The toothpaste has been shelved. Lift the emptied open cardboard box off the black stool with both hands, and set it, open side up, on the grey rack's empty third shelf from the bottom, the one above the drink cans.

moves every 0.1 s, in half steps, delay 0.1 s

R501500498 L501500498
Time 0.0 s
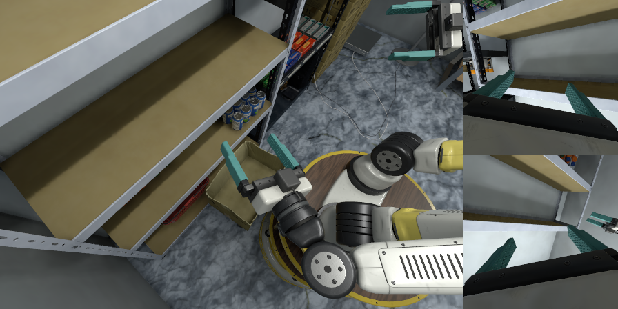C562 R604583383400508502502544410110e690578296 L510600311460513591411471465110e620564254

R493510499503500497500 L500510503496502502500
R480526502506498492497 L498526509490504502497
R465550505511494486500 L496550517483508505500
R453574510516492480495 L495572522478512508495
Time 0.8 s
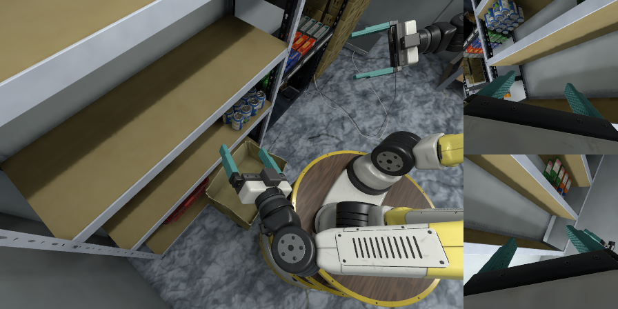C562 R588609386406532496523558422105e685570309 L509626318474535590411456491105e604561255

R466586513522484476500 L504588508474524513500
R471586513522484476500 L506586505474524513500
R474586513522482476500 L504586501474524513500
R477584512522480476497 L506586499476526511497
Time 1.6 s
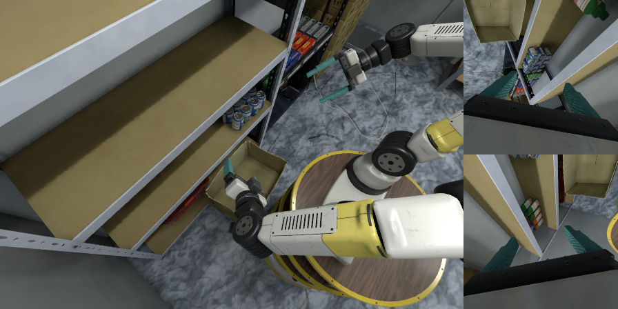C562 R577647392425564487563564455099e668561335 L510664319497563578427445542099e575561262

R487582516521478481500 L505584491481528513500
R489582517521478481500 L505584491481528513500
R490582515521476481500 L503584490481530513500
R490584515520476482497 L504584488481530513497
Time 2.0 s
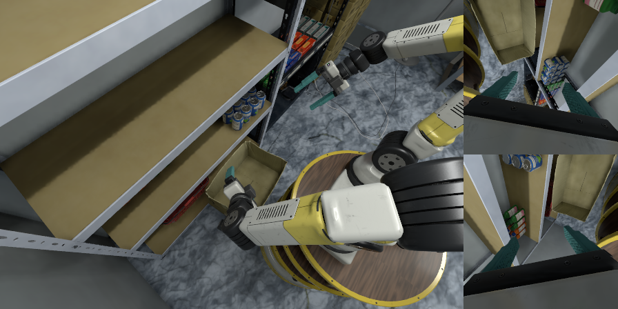C562 R574665396437577485578559478096e656560348 L511683317507573568445446564096e560564267

R490584518520476482500 L503584487481528513500
R492586519520476482500 L501584486483528515500
R493586518520474485500 L499584486483530515500
R493586518520474485497 L499586486483530517497
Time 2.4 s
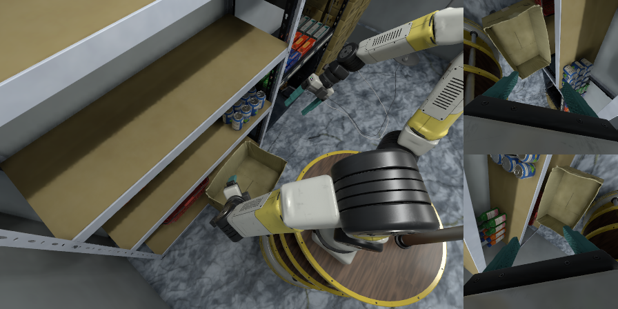C562 R571684400450586486586550502093e641562361 L510702315513582556467451580093e546570272

R492586519520474485500 L499586486483530517500
R491588521521474486500 L497586485485530516500
R492592522520474488500 L494586485486530517500
R492592522520472488496 L495588483488528518496
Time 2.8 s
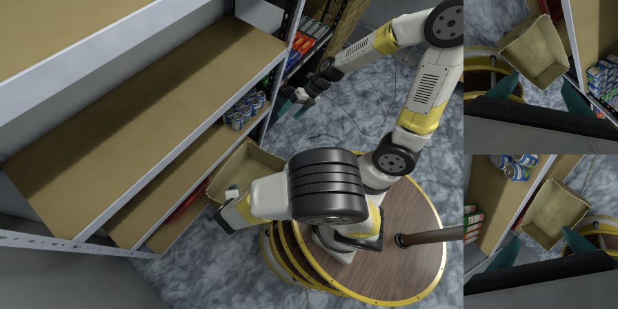C562 R569704405462592490588539527090e626569374 L509722312513589543493458590090e533579276

R494594521520472488500 L494590485488528518500
R494598521522472489500 L494592485488530518500
R494600523522474492500 L496592486488530521500
R494602523521474494497 L497594487489528522497
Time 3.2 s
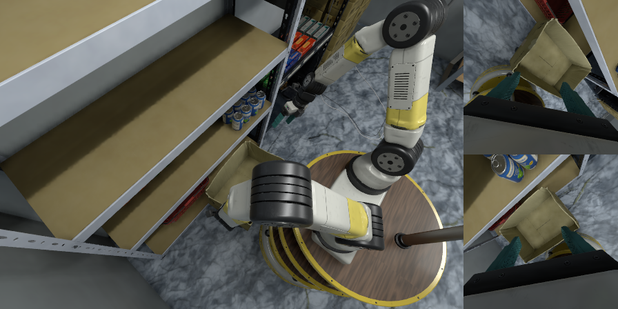C562 R567726410472596498583526550086e614581388 L508742309509594532519467592086e519593274

R494604521521474496500 L500594487489526522500
R495606519521474496500 L502592488491524521500
R498606519520476498500 L504588493492522522500
R497606516520478501496 L504586495494520523496
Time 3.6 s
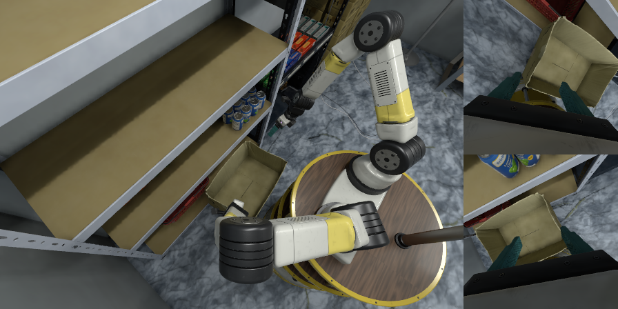C562 R565750414475597506572514568083e612601408 L508763307500597524541478589083e506617253

R500606513520480504500 L510584498495516522500
R501606511519482505500 L517584501497514523500
R504606508515482507500e523632560 L525580505497512523500
R506606505514484509497e531636551 L531576507498510522497
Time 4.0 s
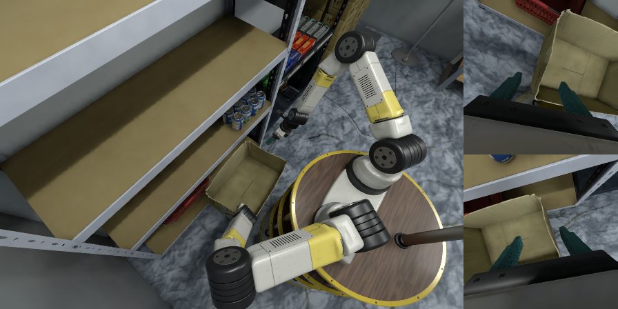C562 R565774417471594515560506580079e614628423 L511782307486597522553488584079e501646243

R509602502515486510500e532632539 L534572509498508522500
R511592499515488510500e530624527 L536564509496506520500
R511572496514490509500e526598516 L532548508497504516500
R510550498508494506500e519568508 L525530507498504512500
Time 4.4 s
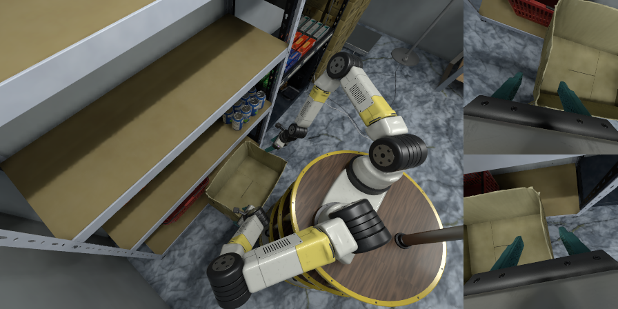C562 R567794417463590522552501585076e621654429 L518795309474594521559498581076e502670242

R505526497505498504500e510538503 L516516503499502507500
R504508498
hold
hold
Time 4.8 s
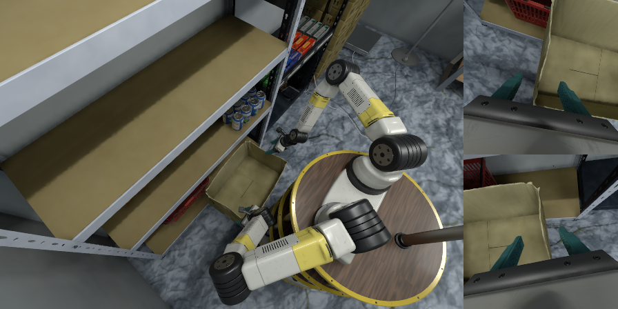C562 R568797417462589523551500586076e622659429 L520798310471593521559500581076e502675242

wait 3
L503498500
hold
hold
R503502500 L501502498
R504516501 L502518501
R507534501500500500495 L503534503500500500495e507534504
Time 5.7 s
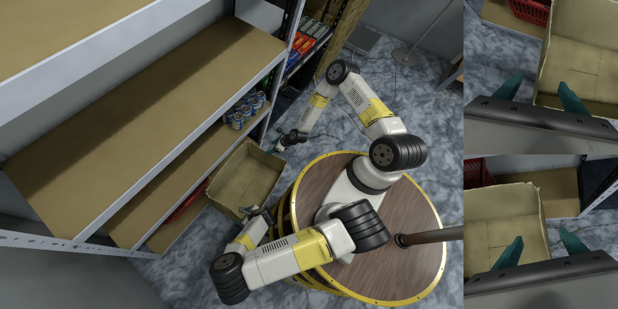C562 R568798417462589523551500586076e622660429 L520798310471593521559500581076e502676243

R506548502 L502548501e510544503
R504556501 L502554501e511548506
R503554500 L502554501502502501500
R503550500502500501495 L501552498502502501495
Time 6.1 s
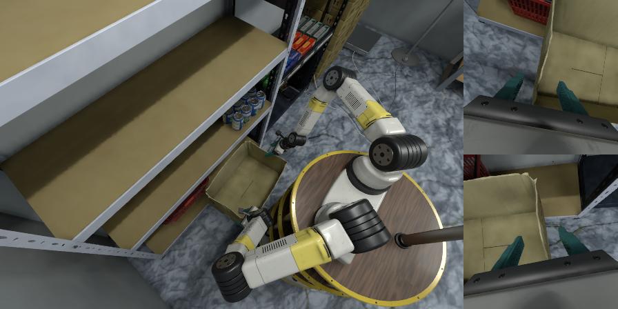C562 R569809417462589523551500586071e623671428 L520809311471593521559500580071e505686243

R501548498 L501548498
R500546500500500500495 L503546500500500500495e511536509
R500544500 L502544501e512536507
R501540498500500500495 L500540500500500500495e512532507
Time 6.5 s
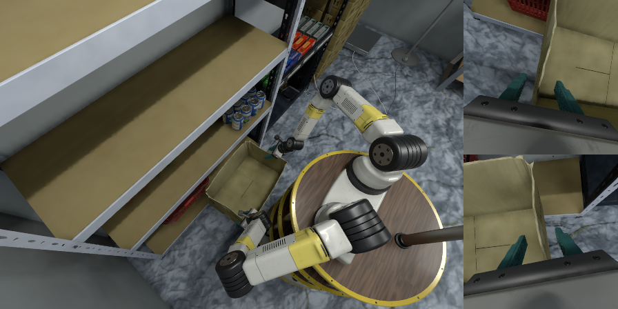C562 R569820417462589523551500586061e623681426 L520820310471593522560500580061e507694245

R501530498 L501530498e508524506
R502520501500500500495 L501520498500500500495e506516505
R503510500 L500510500
R501502498500500500495 L500502500500500500495
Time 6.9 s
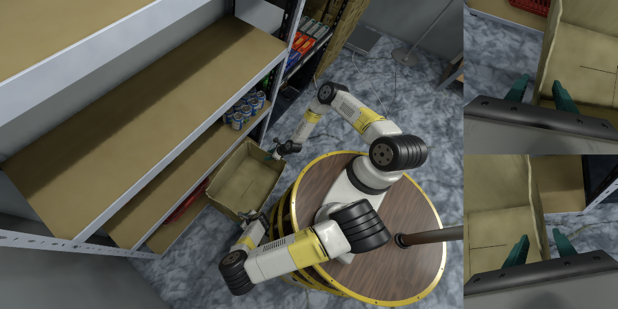C562 R569826417462589523551500586051e623686425 L520826310471593522560500580051e509698245

hold
R500498500500500500495 L501498498500500500495
hold
R501498498502500501495 L501498498500500500495
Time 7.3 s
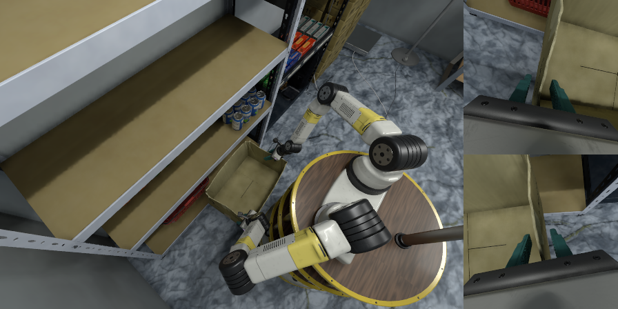C562 R569826417462589523551500586041e623685425 L520826310471593522560500580041e509698245

R501500498
R501500498500500500495 L500500500500500500495
hold
R500498500500500500495 L502498501500500500495
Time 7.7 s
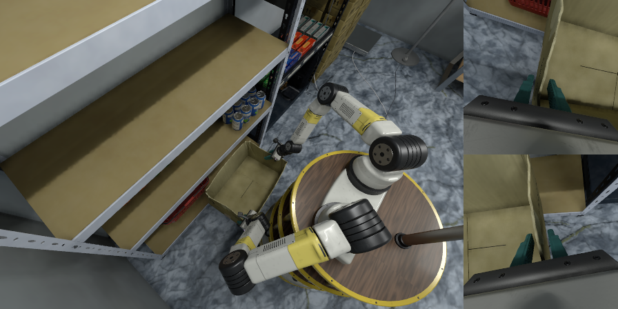C562 R569826417461589523551500586031e623686425 L520827310472593522560500580031e509698246

hold
R500498500500500500495 L501498498500500500495
hold
R501500498500500500495 L500500500500500500495
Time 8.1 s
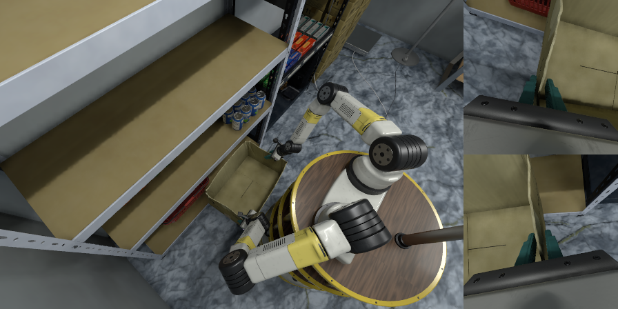C562 R569826417461589523551500586021e623686425 L520826310472593522560500580021e509698246

L500500500
R503498500500500500495 L500498500500500500495
L501498498
R501498498499500502497 L502498501502500501497
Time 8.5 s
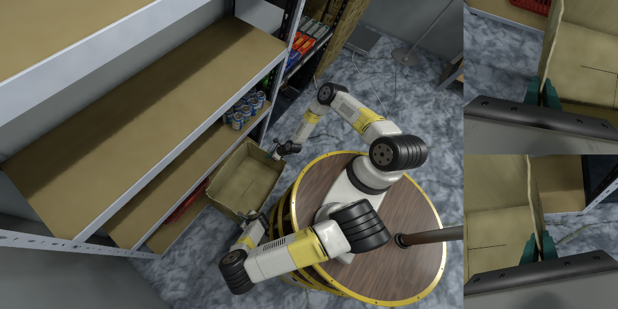C562 R569826417462589523551500586011e623686425 L520826310472594521560500580011e509697246

hold
R498498496499500502497 L503500503500500500497
hold
hold
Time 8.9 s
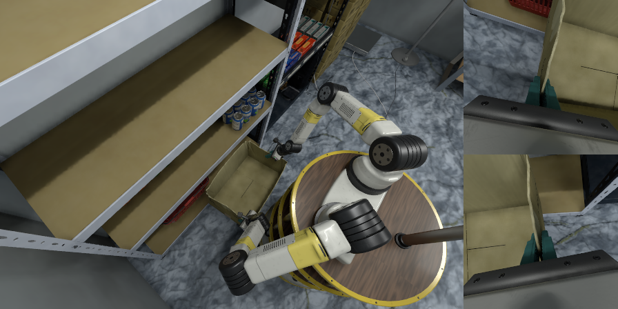C562 R569826418462589524551499586008e622685425 L520826310471593522560499580006e509697245

hold
R493478487 L499478494
R486458476e496472507 L491458482
R474450453497502503500e480472502 L475452461e489446466
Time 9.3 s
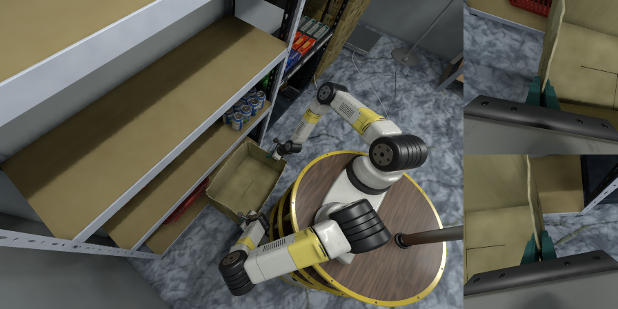C562 R568823416462589524551498586008e621682426 L519823309472593522560500580006e507693243

R462456430497504503500e461484494 L460458439e496438451
R448470411e449502484 L449472420499500502500e501438444
R445482403e443518474 L446486412499500502500e509446445
R444492398497504503500e438530468 L441494408499500502500e515456447
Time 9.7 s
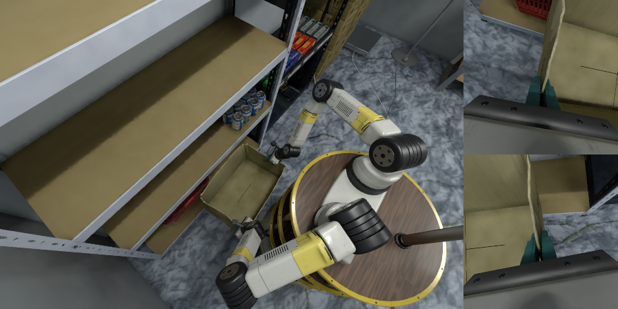C562 R560816401462589525551498586008e609682422 L510816295472593522561499579006e508680231

R443496396e439534464 L439496407499500502500e516460451
R443488399e441528462 L440490409499500502500e517458457
R443474402497504503500e441516462 L441476414499500502500e516452461
R446456407e445500466 L445456419499500502500
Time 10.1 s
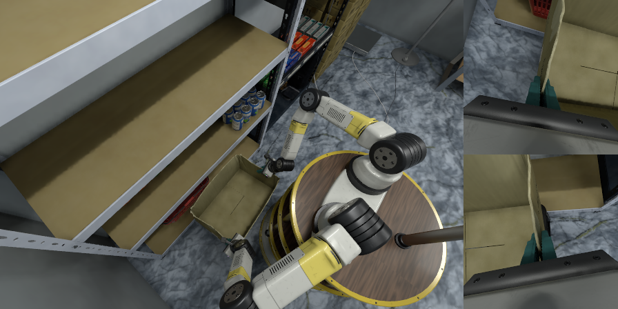C562 R548815380463589525552498585008e595687413 L496815274473593523562499578006e512670220

R449438417496504505500e449484471 L448440427499500502500
R454424426e454470478 L451426437499500502500
R458414435497504503500e458462482 L455416445499500502500
R461404443497504503500e465452487 L460406454499500502500
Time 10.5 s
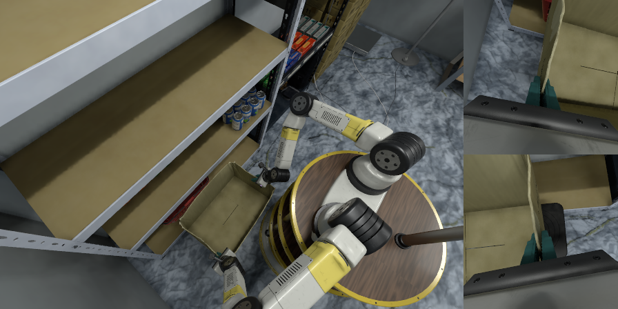C562 R538802364463589526554498584008e583681407 L485802259473593523564499577006e516653214

R466400449496504505500e470446489 L463402460
R469396456496504505500e474440491 L468398466499500502500
R470392460e478436492 L470394470
R474390466496504505500e482432493 L473392476499500502500
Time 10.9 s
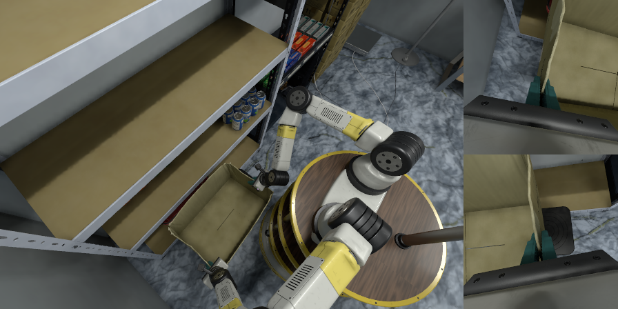C562 R531781354464590526555498583008e576667404 L477781249473593523565499576006e520632214

R476390470e487430494 L475392480
R477388474e492428494 L477390481
R479386472499504504500e495428493 L478388482499500502500
R482386475e499428492 L481388485
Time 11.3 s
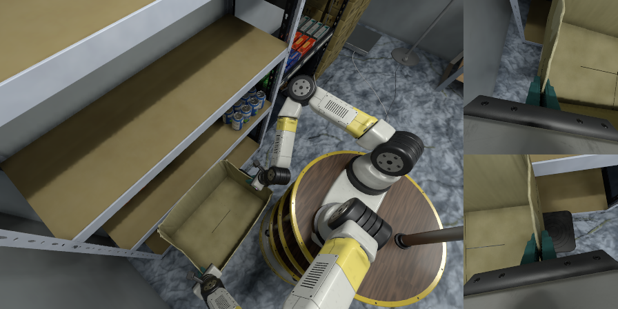C562 R526758348464590526556498583008e574651402 L471757244473593524565499576006e528612216

R482386478e504424493 L483388486499500502500
R484384479498504506500e508424491 L484388487
R485384480e510424490 L486388489
R487384481e516426490 L489388488
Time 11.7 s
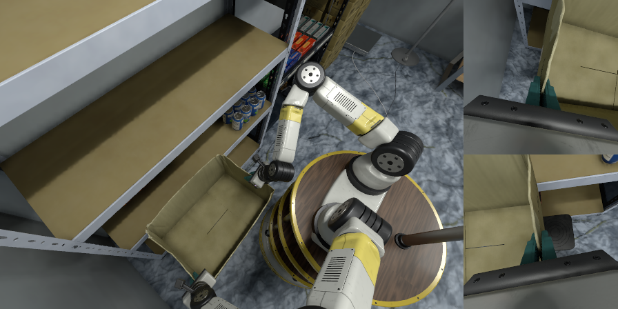C562 R523734343465590527557498582008e575634400 L466734240473593524566499575006e537596221

R488384483498504506500e519428490 L490386490497500500500
R491382482e523430491 L491386492
R493382487e526432490 L495386493
R496382486e529434490 L497386495
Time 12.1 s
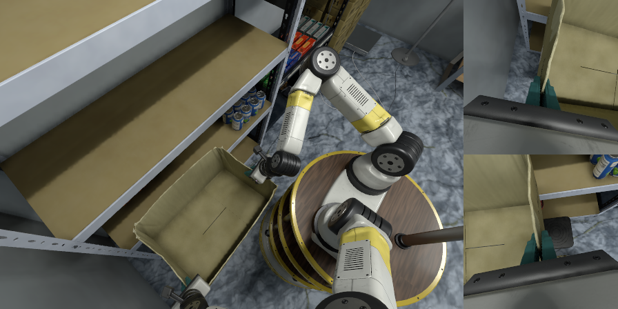C562 R521710340465590527557498582008e580619397 L464710237473593525567499574006e547584228

R499382489498504506500e532438490 L500384497
R500380490e534440489 L503384497497500500500
R504380493e536444491 L506386499
R507382495e539446490 L509386502
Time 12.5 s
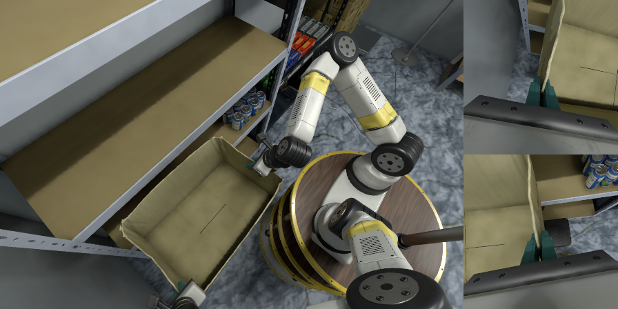C562 R522685338466590527558498581008e587606395 L463685236474593525568499574006e556574236

R510382498499504507500e540448492 L512386504
R513382500e542452493 L515384507
R513382503e543456491 L518386510
R514382509e543458491 L516386515497500500500
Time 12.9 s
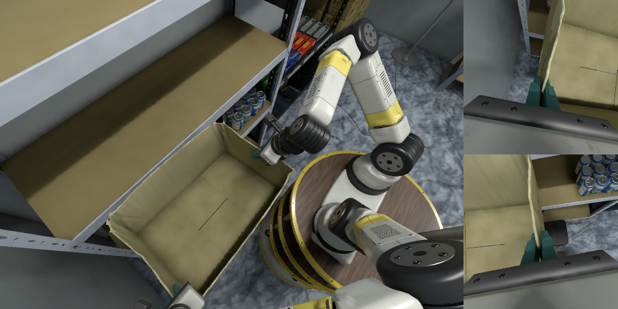C562 R524661338466590527558498581008e595596393 L465661236474593525568499573006e564568245

R511384514499504507500e540462492 L509388523
R507388523499506507500e539468493 L503390534497500500500
R503394531e535474495 L500398541497500500500
R499414533499506507500e529478496 L496418543497502500500
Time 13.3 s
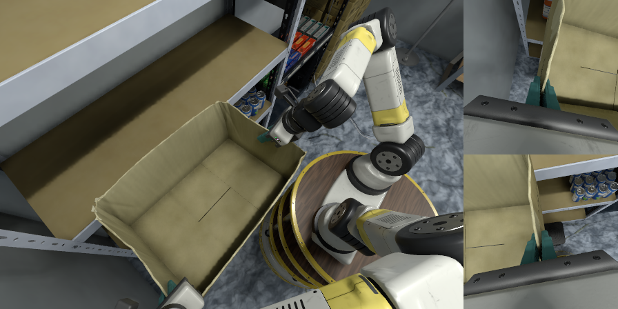C562 R526638342466590527559498580008e603589392 L466638241474593525569499573006e567565251

R497438529499506507500e531476494 L493442541
R498464519e523482493 L497470526
hold
hold
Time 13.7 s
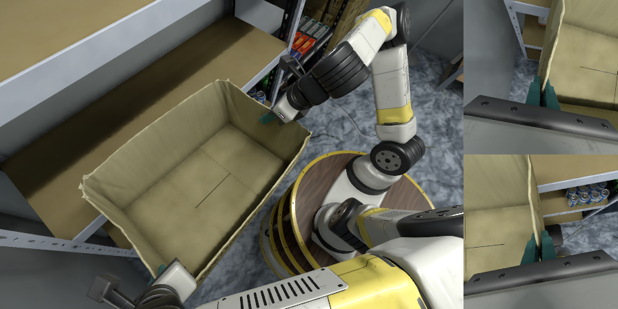C562 R526628347466590528561498580008e607586391 L464628247474593526570500572006e567564252

hold
R496482512499504504500 L499486520
R492470529499506504500 L490474538498500499500
R486466548499508507500e519494505 L478470562500502500500
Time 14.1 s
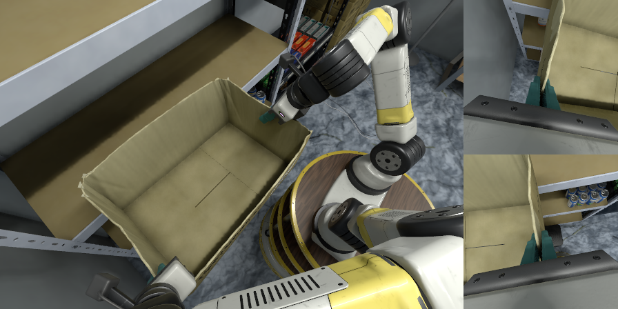C562 R526626349467590528561498579008e608586392 L463626250475593526570499571006e566565252

R478470562499508507500e531486500 L467474579499504502500
R473480574499508504500e525492505 L461484589499504502500
R468488577499508504500 L457494594500504500500
R467494579501510506500 L454498597500504500500
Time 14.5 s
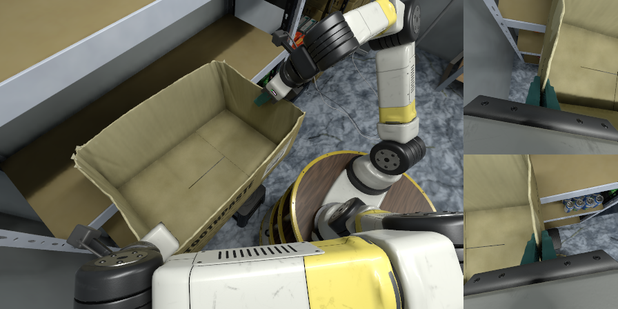C562 R521622363467590529563498577008e612585393 L455622266476593526572499569006e558568251

R467496582 L456500598499504502500
R466498583498508506500 L459500598500504503500
R466498583498508506500 L459502598
R465500585 L459504598502502501500
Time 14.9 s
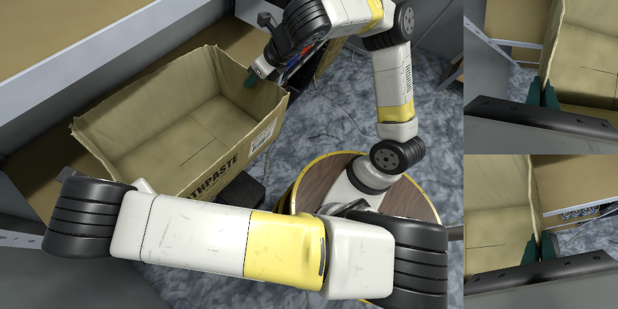C562 R513623381468590530566498575008e611589397 L444623286477594527575500567006e545574254

R463500586499506504500e479528516 L460504599502502501500
R462500588e475530515 L460504599
R463502586e474528513 L463504596500502503500
R469502573e475524508 L471504583
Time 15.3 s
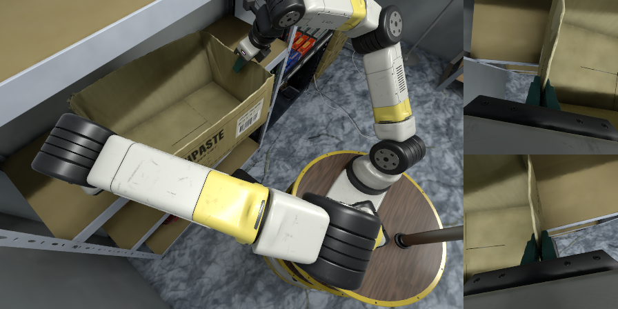C562 R505624400468590531567498574008e606595400 L435624306478594527576499565006e531582263

R477500556499506504500 L480504566
R486504533 L489510542
R493512515499504504500 L497516523
R497516503 L502518510
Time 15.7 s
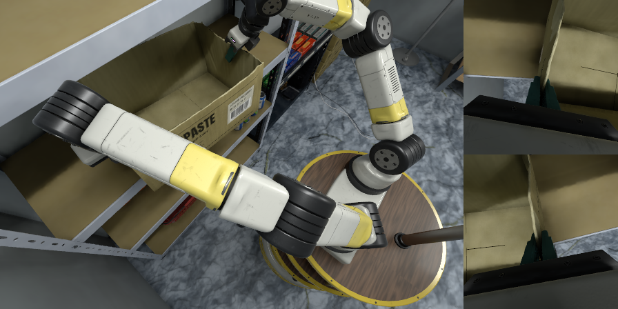C562 R501627411468590531568498573008e604598401 L430627317478594527576499565006e525586268

R501514498 L505518507
R500512497 L506514505
R500510497 L506512505
hold
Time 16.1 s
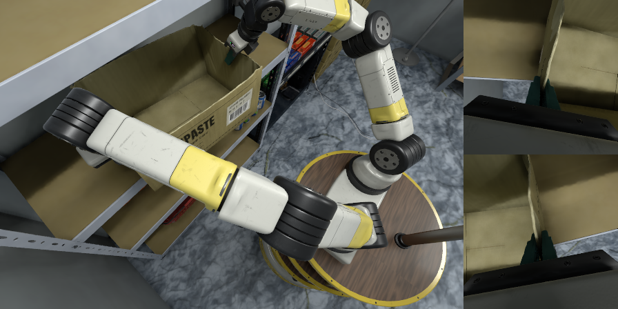C562 R501630411467589532568498573008e605599403 L430630317477593528576500565006e526585267

R498508499
hold
hold
R498508499496502502528 L506508505498498499530
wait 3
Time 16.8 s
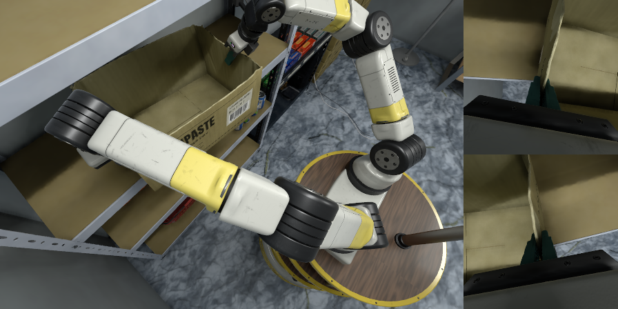C562 R501630411468589532568498573008e605599402 L430630318477593528576499565006e526585267

hold
hold
L504494498499500502500
hold
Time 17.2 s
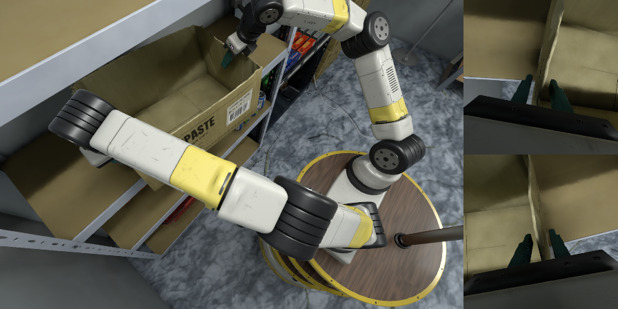C562 R500631411467589531569500573036e605599403 L430631318477593528576499565036e526585267

R513494493 L507494495
R528486479 L513488487
R539468468 L521470481
R543448463 L525450476
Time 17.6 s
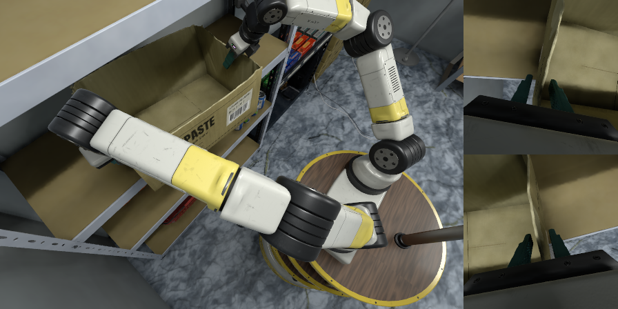C562 R504629408467589531569500573036e609596402 L431629316477593527576500565036e529583266

R539432465 L525432476
R535424469e505472475 L523424478
R530432470e501476477 L525432482
R526452465503502500500e502478478 L530450486502498501500
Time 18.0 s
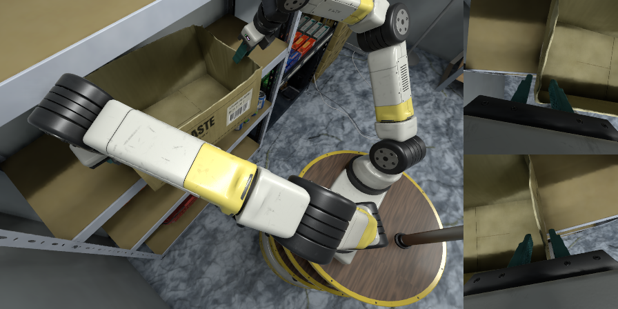C562 R511614401467589531569500573036e612589398 L436615311477593527576500565036e531581267

R525470448504502501500 L542470490
R528482425504500501500 L556484494503498500500e550466474
R530494413504500501500 L568494499503498500500
R529502407e514468467 L571502501503498500500
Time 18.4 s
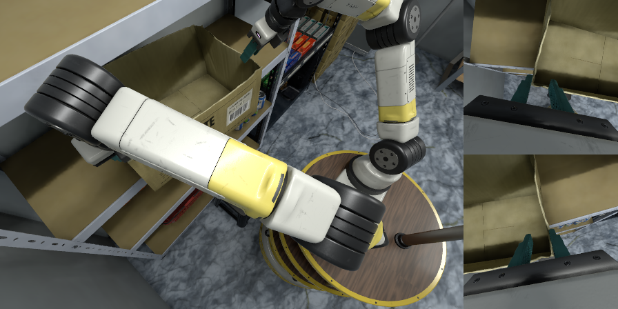C562 R516609388467588534569498572036e614584392 L445610310476593529575499566036e543573262

R528514409502500501500e519464464 L571514501
R527530416503500503500 L568530499503500500500
R522550432503502503500 L560548500504498501500
R516570451502500501500 L547566497
